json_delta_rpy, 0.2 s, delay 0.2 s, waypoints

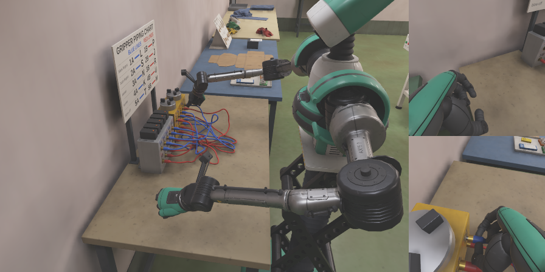R 585 -461 101, 48 14 -86, -13 -96 -23, 0, tips 12 36 105, 19 57 108, 7 45 63, -10 43 56, -22 42 51. L 434 325 181, -1 -50 -87, -100 3 -1, 13, tips 18 -28 106, 17 -67 108, 6 -43 74, -10 -40 66, -22 -39 60. Base. Camera 239 951 818, 15 -84 -53, -98 -18 0

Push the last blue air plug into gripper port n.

{"right": {"position": {"x": 10.7, "y": 0.5, "z": 2.3}, "rotation": {"roll": -0.1, "pitch": -0.5, "yaw": -0.1}, "thumb": {"thumb_x": 7.5, "thumb_y": 21.1, "thumb_z": -13.1}, "index": {"index_x": 5.0, "index_y": -20.0, "index_z": -13.9}, "middle": {"middle_x": 0.0, "middle_y": 0.0, "middle_z": 0.1}, "ring": {"ring_x": -0.4, "ring_y": -0.4, "ring_z": -0.5}, "little": {"little_x": -0.2, "little_y": -0.2, "little_z": -0.9}}, "left": {"position": {"x": 1.4, "y": -0.9, "z": -1.3}, "rotation": {"roll": 0.0, "pitch": 0.0, "yaw": -0.4}, "grip": 0.14, "thumb": {"thumb_x": 0.0, "thumb_y": -0.1, "thumb_z": 0.0}, "index": {"index_x": -0.4, "index_y": -0.2, "index_z": 0.3}, "middle": {"middle_x": 0.0, "middle_y": -0.1, "middle_z": 0.4}, "ring": {"ring_x": 0.0, "ring_y": 0.0, "ring_z": -0.2}, "little": {"little_x": 0.2, "little_y": -0.3, "little_z": -0.9}}}
